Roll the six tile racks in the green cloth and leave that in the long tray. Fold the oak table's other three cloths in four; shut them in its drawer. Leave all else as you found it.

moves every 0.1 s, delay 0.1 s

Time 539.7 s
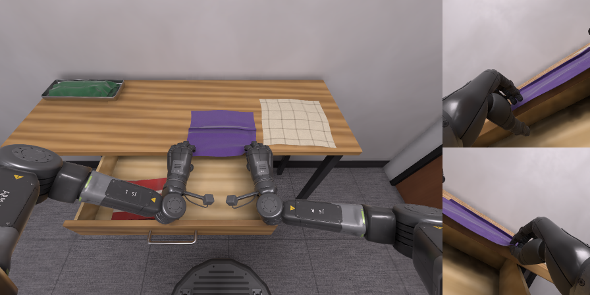C552 R523639351490561578498421562000t517545622i522557626m504555624r488551619l472563610e600604276 L474639351510561579499579439036t511499625i521449623m504447623r488450619l472438609e404584296 E500550

Lt503471500
Lt504470497
Lt505470494
Lt505475493
Lt504481493
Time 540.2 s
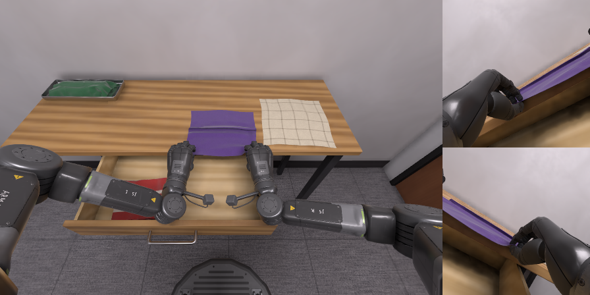C552 R523639351490561578498421562000t517545622i522557626m504555624r488551619l472563610e600604276 L474639351510561579499579439000t516460624i521447624m504448623r488450619l472438609e404584296 E500550

Lt505475488
Lt505473486
Lt504473485
Lt504474485
Lr500501499
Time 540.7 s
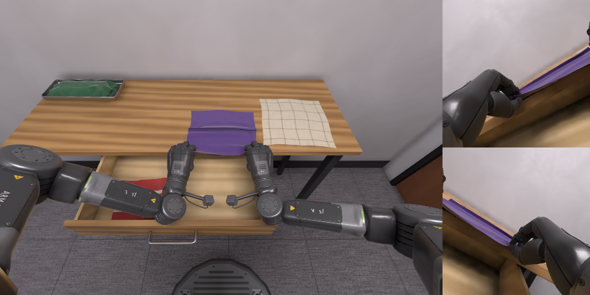C552 R523639351490561578498421562000t517546622i522557626m504555624r488551619l472563610e600604276 L474639350510561578499579438000t517453621i521443625m504446623r488449619l472438609e404584297 E500550

Lr501501498
Lr501502498
hold
Lr500500501
Rt498501500i499495499m500501501r500501503l500494500 Lt499501501i500504499m500499501r499497504l501506500
Rl500491500 Lr499498504l501508500
Ri499495498 L499501502
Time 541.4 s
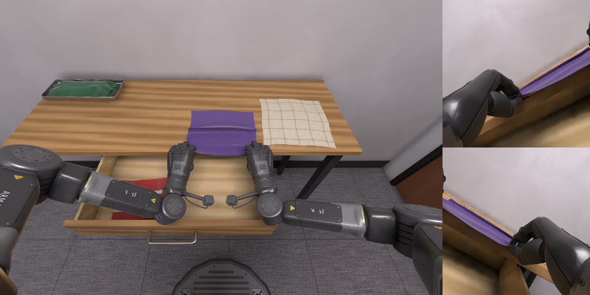C552 R523639351490561578498421562000t517545623i521557626m504556625r488551620l472559610e600604276 L474639350510561578499579438000t517454622i521442626m504445624r488451619l472441610e404584297 E500550

Rt499504499i499494498m501498500r500500501 Lt499499500i499505498l500504500
Rt500504499i500495498l501498500 Lt500497499i499505498
Lt500495498i499506498m500501500
R500501501m500498499r499499500 L499501502t501494498
R500500500 L499500501t501493498i500507498
R500499500 L499499501t501492497
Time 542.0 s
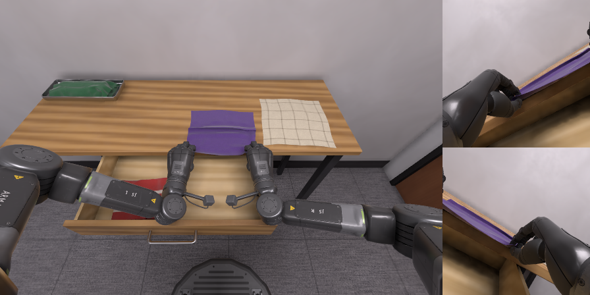C552 R523639351490561578498421562000t515544623i521556625m504556625r487551621l473553610e600604276 L474639350510561578499579438000t516455623i521443625m504445625r488451620l472447610e404584297 E500550

R501498499t500505498 L499498500t501491496i500508497m501502499
R500497498t501506498i499495498 L499497499t501490496i499509497
R500497497t501507497i499494498m500498499 L499496498t501489496m500503499r499498501
R500497497t501508497i499493498 Lt501488495i499510497
Rt501509497m500498499 L500497498t501487494i499511496
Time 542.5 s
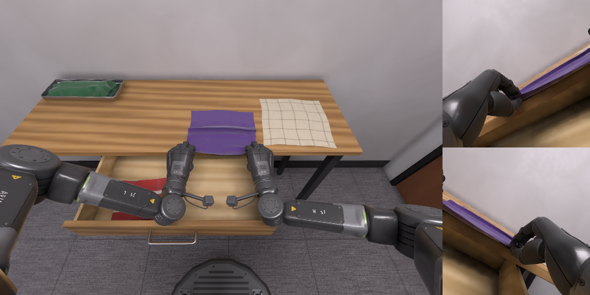C552 R523638349490562578498422562000t515544623i521556625m504555625r487550621l473553610e601604275 L474638349510562578499579438000t516454623i521443626m504446625r487449621l472447610e404584296 E500550

R500498499t501510496i500492497 Lt502485493i499512495m500504498l500501500
Rt502511496m500498499 Lt502484493r500501500
Rt502512495i499491497m500497499 Li499513495m501504498
Rt502513495 Lt502483492
Rt502514494i499490496 Lt502482491i500514494m501505498
R500498498t502516493i499489496m500496498l500499500 L500498498t502481491i500515494
R500496496t502517493 L500497497t502480490
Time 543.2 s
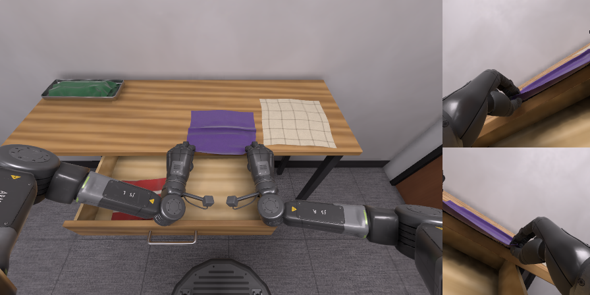C552 R523637349490562578498421562000t515545623i521555625m504554625r487550621l473553610e601604275 L474637349510562578499579438000t516453622i522444625m504446625r487450621l472448610e403584296 E500550

R500493494499500500500t503518492i499488495 L500494495498500500500t502479489i498515494m500506497
R500490493497500500500t503518492m501496498 L499491494497500500500t502479489
R500488493496500500500t503519491i499487495m501495498 L500488493496500500500t503478488i498516493
R500486493495501500500t503520490i499486494 L500487492495500500500t503477488i498517493e494488502
R500484492494500499500t503521490 L500484491493500501500m501506497
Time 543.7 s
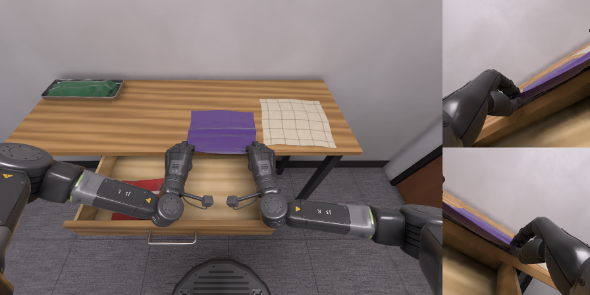C552 R523633346490565575498424566000t514545623i520555626m504554625r487550621l473552610e603603275 L474634346510565575499575434000t515452622i521444625m504446624r487450621l472448610e401581296 E500550

R500482491492500499500t504522489i499485494m500494497 L500482491492500501500
R500479491490501499500t504523488e506487507 L500479491490500501500
R500476491488501499500t504524488i500484493 L499477491488499501500
R500475493487501499500t505525487i500483493 L499475493487499501500
R500476495487500499500m501493497 L499476495487500501500e491475501
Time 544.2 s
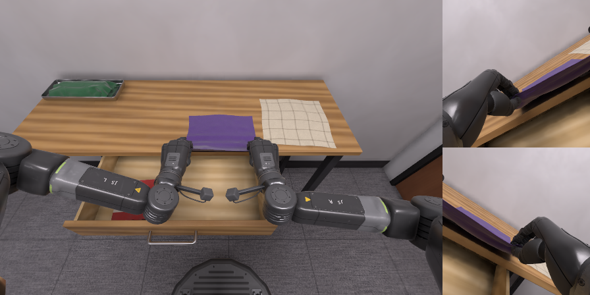C552 R523624342492577563498437578000t515547622i522555626m504554624r487550621l473552610e606597278 L473624342508578562498563422000t515451622i519443626m504446624r487450621l472448610e396572296 E500550

R500475497486500499500 L500475497486500501500e493473502
R500475498486500499500t505524487r500499500 L500475499486500501500e494471502
R500475499485500499500i500482492 L500475500485500501500
R500476500485500499500 L500476500485500501500
R500479501487500499500 L500479500487500501500
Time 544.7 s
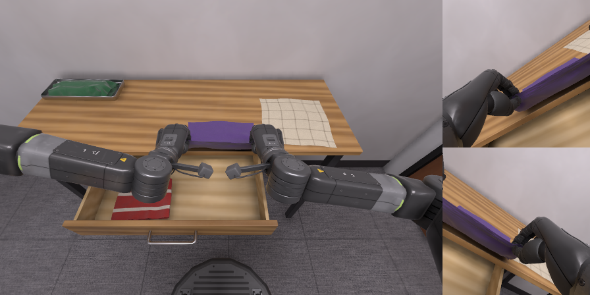C552 R523613340493590543497457590000t512548622i517556626m504554625r487549621l473552610e605589285 L474613340507590542497543410000t515451621i519443626m504446624r487450621l472448610e393558296 E500550

R500485500490500499500 L500484500490500501500
R500491499 L500491499
hold
L499499499
hold
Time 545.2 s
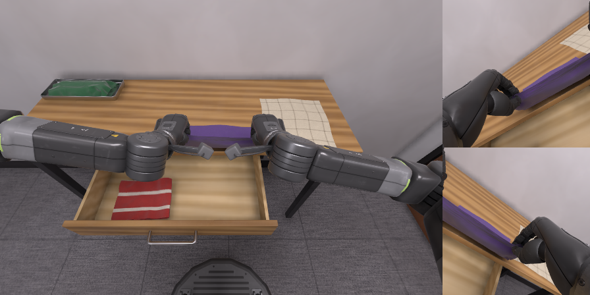C552 R523609340493594535497465594000t513548622i517556626m504554625r487549621l473552610e604586288 L474609340506594534497534406000t515450621i519442626m504446624r487450621l472448610e393554296 E500550

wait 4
Li501519492m500507497
hold
hold
Ll500501500
hold
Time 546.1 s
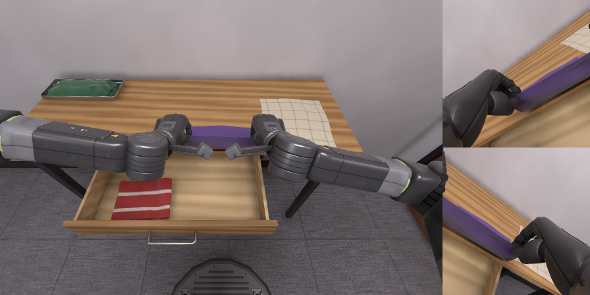C552 R523609340493594535497465594000t513548622i517556626m504554625r487549621l473552610e604586288 L473609340506594534497534406000t517450621i524443626m503448624r487450621l472448610e393554296 E500550

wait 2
R501499504497500500500 L500499503497499500500
R501499509494500500500e499491506 L500499508494499500500
R501499516490500500500 L501499516491500500500
R501500519488500500500 L501499520488500500500e504487503
R501501521487500500500 L501499523487500500500e507485505
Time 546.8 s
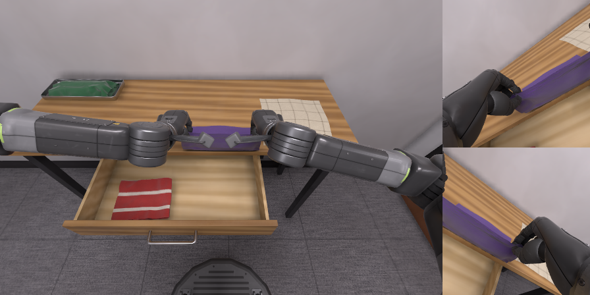C552 R523610345494597524497476597000t513548622i517556626m504554625r487549621l473552610e603583291 L474610345506597524497524403000t517449621i524443626m503448624r487450621l472449610e394551297 E500550

R501501522487500500500 L501500523487499500500t502480489
R501502521487500500500 L501501522488500500500
R501501522487500500500 L501501522488500500500
R501502521488500500500 L500502522488500499500
R501503521488500501500 L501503522488500499500i496519492
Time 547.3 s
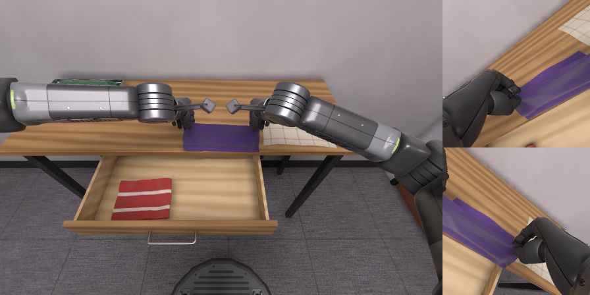C552 R524611355494600502497498600000t513548622i517556626m504554625r487549621l473552610e598579296 L474611355506600502498503400000t517449621i524443626m503448624r487450621l472449610e398547300 E500550

R502505521489500501500 L501505522489500500500
R502506520489500500500 L502506521489500500500
R502507519490500499500 L501507520490500500500
R501508519490500500500 L501508519490500500500e519502510
R501510518491500500500 L501510518491500500500
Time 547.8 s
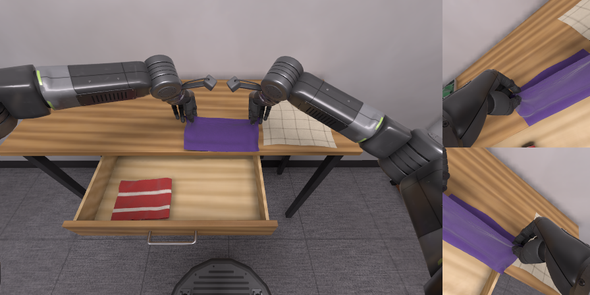C553 R524614363493599485497515599000t513548622i517557626m504554625r487549621l473552610e593578300 L475614364507599486498486401000t517449621i524442626m503448624r487450621l472449610e404548303 E500550

R501512517491500500500 L501512518491500500500r500501500
R501514516491500499500 L501514517492500500500
R501515516492499500500 L501515516492501500500
R501515514493499500500 L501516514493501500500
R501516513494499500500 L501516513494500500500
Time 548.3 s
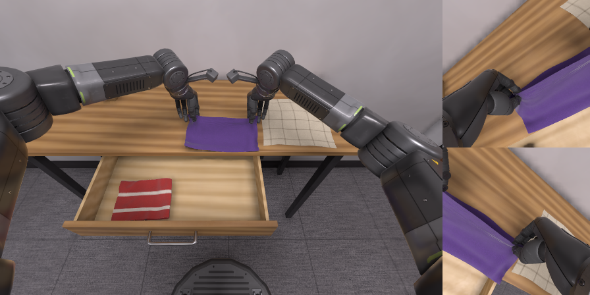C553 R525622372494595469496531595000t513549622i517557626m504555625r487549621l473552610e582577305 L475622373507595470497470405000t517448621i524442626m503448624r487451621l472449610e416553308 E500550

R501517511495500499500 L501517512495500501500
R501519510496500500500 L500518511495500501500
R501517508496500500500 L500518508496500500500
R501516506497500500500 L500516506497500500500
R500513504497500500500 L500513504498500500500t502481489
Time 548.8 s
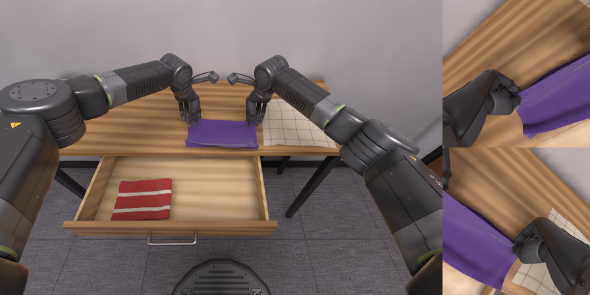C553 R525630376494592462496538592000t513549621i517557626m504555625r487549621l473552610e575578306 L476630377506592462497462407000t516448621i524442626m503448624r487451621l472449610e424559310 E500550

R500511502 L500511502498500500500
R500507501498500500500 L499508501498500500500
R500505500 L500505500
hold
R500500499 L500500499
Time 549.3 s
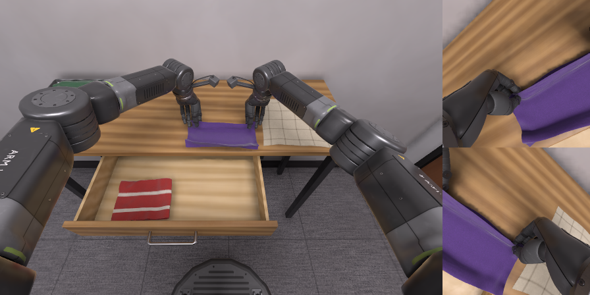C553 R525635377494591459496541591000t513549621i517557626m504555625r487549621l473552610e570579307 L476635379506591459497459409000t516448621i524442626m503448624r487451621l472449610e429563311 E500550

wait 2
R500493496502500500500 L499493496502501500500
R499487494504499500500 L498486492504501500500
R498478489507499500500e521495497 L497477488507501500500e473481497
R498473486508499499500 L498473484508501500500e472477495
R498469484509500500500 L498470483509501500500
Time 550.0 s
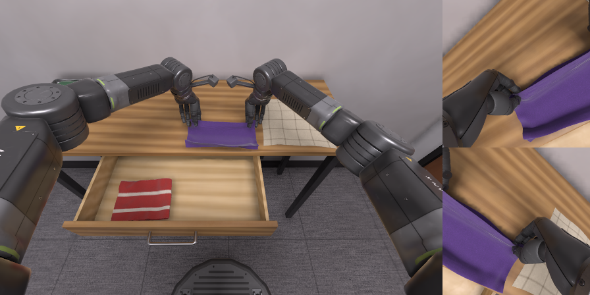C553 R524629375494593465495535594000t513549622i517557626m504555625r487549621l473552610e578577306 L475629376506594465496465406000t516448621i524442626m503448624r487451621l472449610e420557309 E500550

R499470483509500500500 L498470482509500500500
R499470483509500500500 L498470482509500500500
R500471482509500500500 L499470481508500499500
R500471481509500500500 L500471480508500499500
R500472480508500501500 L500472479509499500500
